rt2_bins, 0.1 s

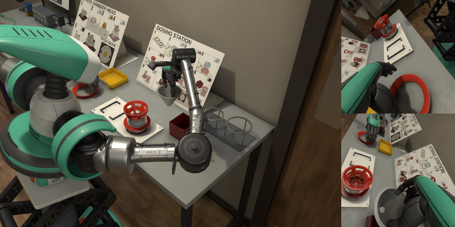R 481 -68 225, -1 0 -100, 34 94 -1, 38, tips 13 8 125, 20 78 125, 6 44 74, -9 41 66, -21 39 60. L 331 406 56, 2 -4 -100, -26 97 -4, 96, tips 15 17 120, 21 -112 121, 3 -112 123, -12 -112 119, -28 -110 98. Base. Camera -152 -876 957, 48 60 -64, 78 -62 0

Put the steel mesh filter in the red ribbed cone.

0 115 142 129 128 128 135 117 128 128 128 128 128 128 128 128 128 128 128 128 128 128 128 128 128 128 128 128 128 1 128 128 128 128 128 128 128 128 128 128 128 128 128 128 128 128 128 128
